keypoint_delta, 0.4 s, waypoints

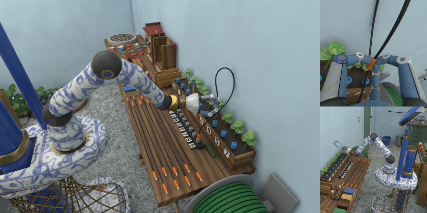R 247 522 692, 100 2 -5, -5 -21 -98, 6, tips 0 -13 130, 8 8 131, -4 8 131. Base. Camera 750, -2 61 79, 100 3 0

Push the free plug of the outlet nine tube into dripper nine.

R512547461479500592503508571t500523482i474482468m521481470 B500500500
